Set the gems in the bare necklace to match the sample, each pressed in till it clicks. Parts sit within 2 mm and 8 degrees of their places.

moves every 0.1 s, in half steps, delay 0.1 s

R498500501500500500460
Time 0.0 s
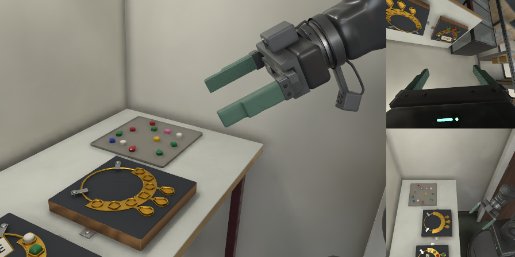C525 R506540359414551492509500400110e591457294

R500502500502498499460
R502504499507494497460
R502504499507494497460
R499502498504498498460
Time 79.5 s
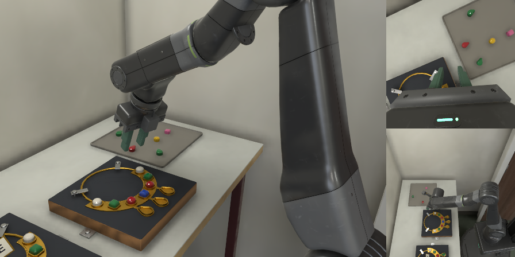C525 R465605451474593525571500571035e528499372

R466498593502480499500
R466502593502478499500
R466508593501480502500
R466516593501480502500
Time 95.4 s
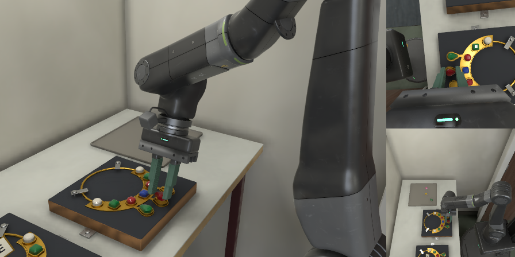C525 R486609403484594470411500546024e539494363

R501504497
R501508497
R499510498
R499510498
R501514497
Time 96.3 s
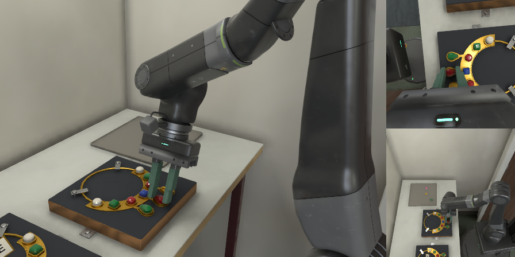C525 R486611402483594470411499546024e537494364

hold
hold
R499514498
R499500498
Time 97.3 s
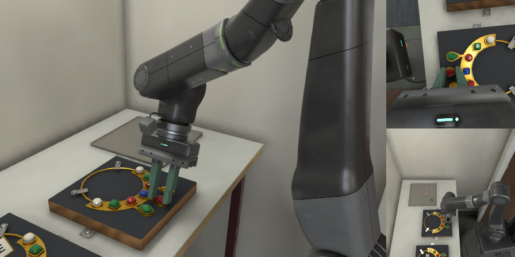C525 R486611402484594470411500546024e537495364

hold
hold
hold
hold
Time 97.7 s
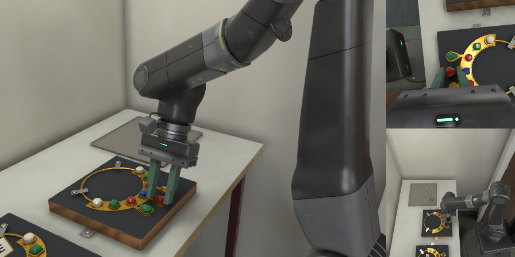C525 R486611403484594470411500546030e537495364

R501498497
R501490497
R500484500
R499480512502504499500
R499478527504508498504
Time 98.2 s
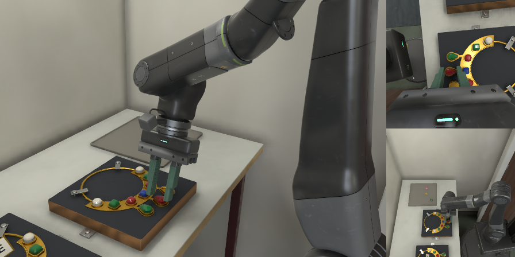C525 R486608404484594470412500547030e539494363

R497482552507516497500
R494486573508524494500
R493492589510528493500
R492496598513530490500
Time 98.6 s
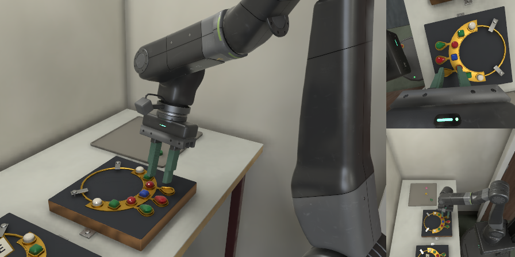C525 R485605419484596479421500561034e537495367

R493500600513532490500
R493502600513532490500
R493504600512532488500
R493508600509532487500
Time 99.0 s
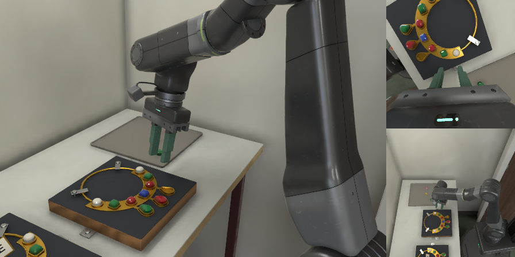C525 R483605438488599489435500576034e532498375

R494518597509532487500
R495524595509530487500
R495526584508526490500
R496526568507522490500
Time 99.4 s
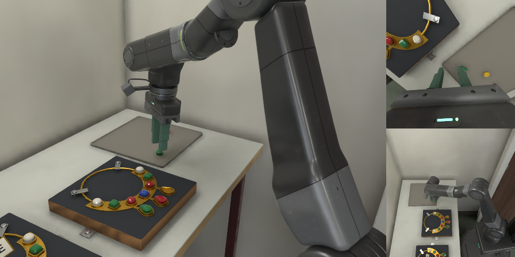C525 R482610460496600497455501589034e523506388

R500522542504514494500
R500514520503506497500
R500506504502502499500
hold
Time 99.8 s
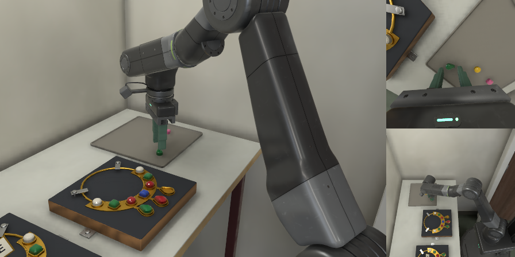C525 R481614468500600500463500593034e519512396

R501498497
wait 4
R500498496
hold
hold
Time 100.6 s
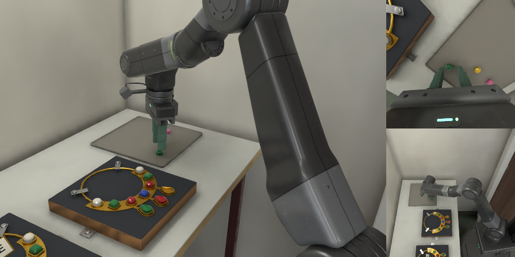C525 R481614468500600500463500593034e519511395

hold
R503506497
R503514497
R503518497500502500500
R503516497
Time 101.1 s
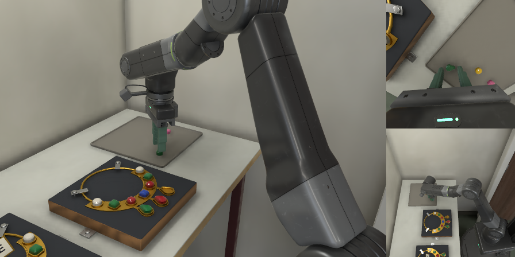C525 R481616468500600500463500593034e518512396

R501510497
hold
R501500497
R501498497501500502466
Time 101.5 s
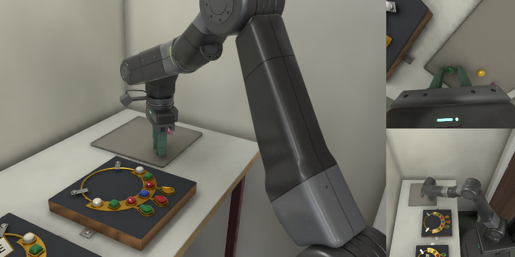C525 R481619468500600499464501593034e518513397

hold
hold
hold
hold
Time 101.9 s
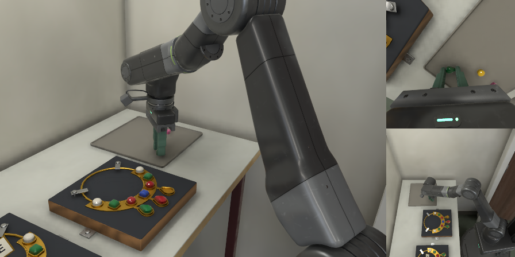C525 R481619468499600500464500593024e518512397

hold
R502480495
R502462490502498499500
R504452476502490499500
R507454457499484498500
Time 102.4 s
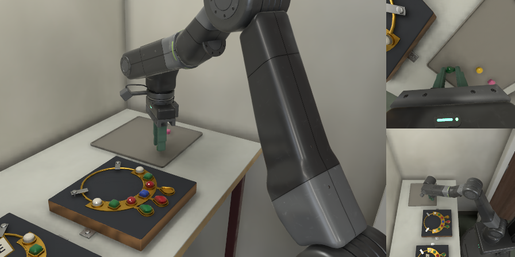C525 R481614466500600500462499593024e519511395

R512458435500476500500
R513466419500470500500
R515478407500466500500
R514490406498466501500
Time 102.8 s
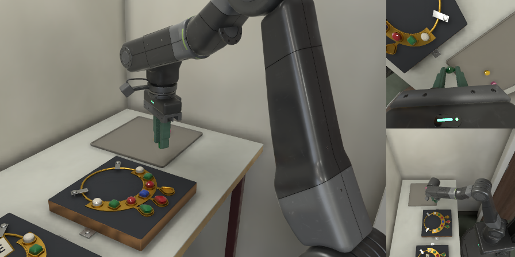C525 R484605452500600501445499583024e525503383

R516496407498466501500
R516498407500464500500
R516498407500464500500
R515500409499466498500
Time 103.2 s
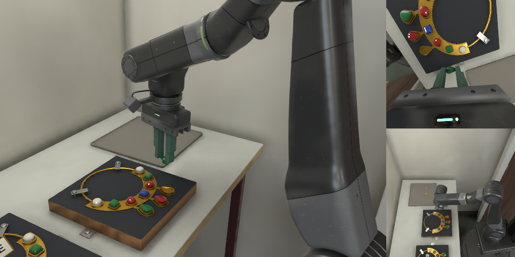C525 R487605431499600500425499566024e533497370

R512508420499472498500
R509516434498476501500
R508518459498484501500
R504514480500492500500
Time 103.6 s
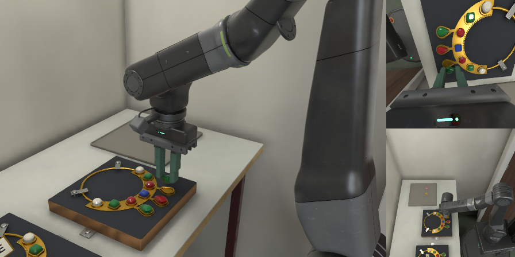C525 R490608415500600500412500548024e539494360

R501508493
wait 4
R500500500
hold
R500500500
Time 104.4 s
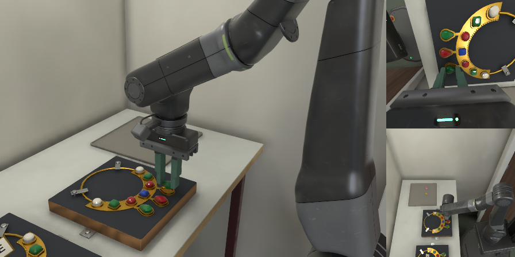C525 R490609414500600500412500547024e539494360

hold
hold
R501504497
R501508497
R500510500
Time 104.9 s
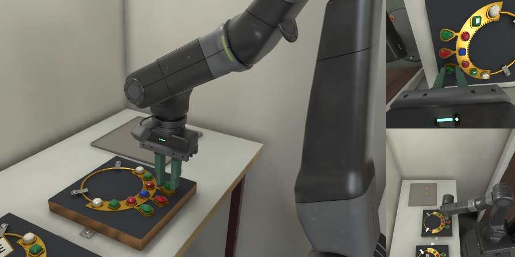C525 R490610414500600500412500547024e539494360

R500512500
R500514500
R502516499
R500524500
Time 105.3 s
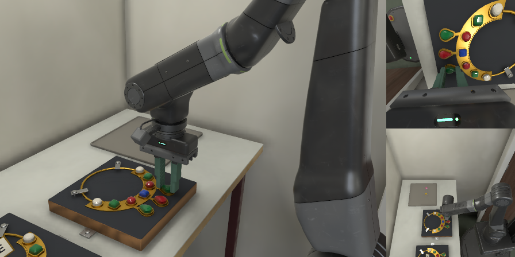C525 R490611414500600500412500547024e537494361

R500530500
hold
hold
hold
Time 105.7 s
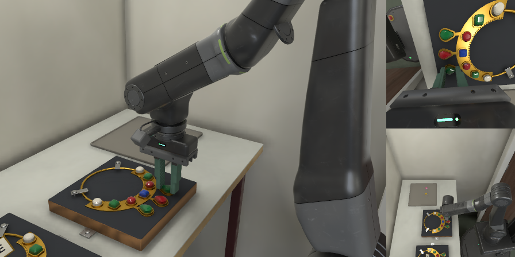C525 R490612414500600500412500547024e537494361

R499510498
R501498497
R502494499
hold
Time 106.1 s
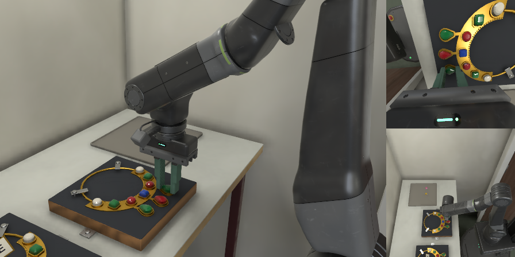C525 R490612414500600500412500547024e537494361

hold
R500496500
R499498498500500500510
R499498498500500500506
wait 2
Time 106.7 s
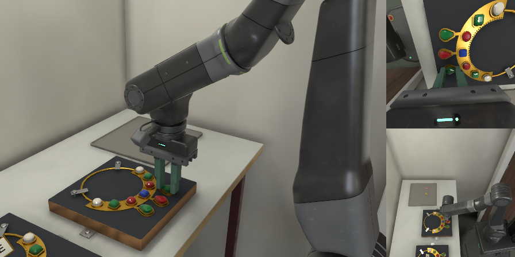C525 R490612414500600500412500547032e537494361

R502498499
R502492499
R502484499
R503468497500508504500
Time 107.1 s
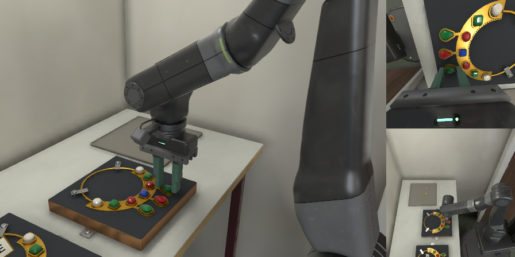C525 R490610414500600500412500547030e538494360

R506452493500520509540
R509440487500540515540
R512434483501556522540
R516430482503564525540
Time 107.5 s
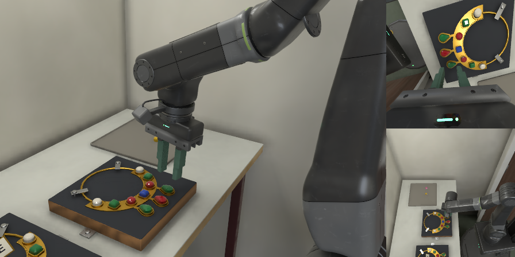C525 R491600412491600501425493565030e546492355

R517430484507568525540
R516438486510568522540
R516446488511564519540
R511462491509548516540
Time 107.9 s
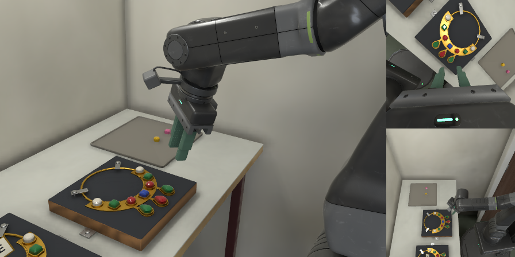C525 R495585409477596515468478592041e565491341

R506476495507530510540
R502490499502514504540
R500498500500504500500
hold
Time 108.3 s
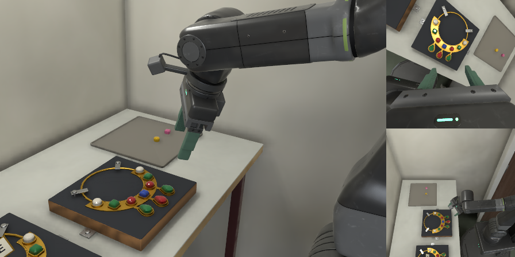C525 R496581408475594524488473595070e575493336

hold
hold
hold
hold
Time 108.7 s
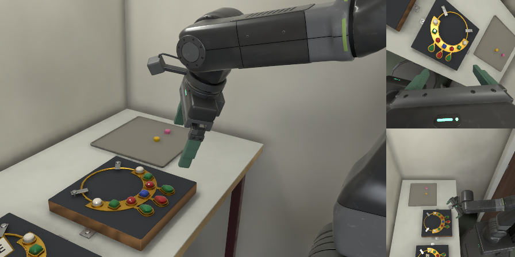C525 R496581408475594524488473595110e575493336

hold
hold
hold
hold
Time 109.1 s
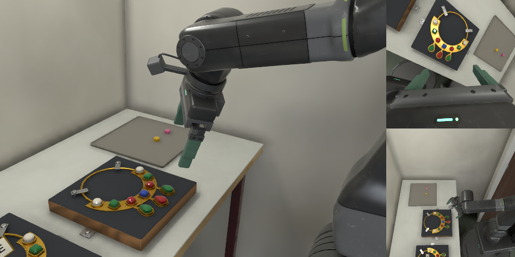C525 R496581408475594524488473595110e574493336

hold
hold
hold
hold
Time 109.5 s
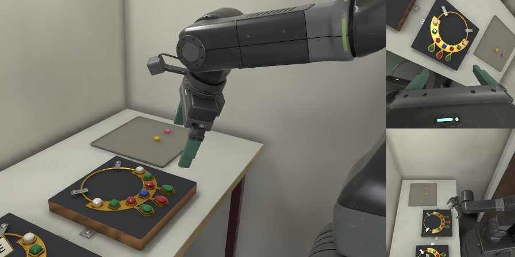C525 R496581408475594524488473595110e574493336

done
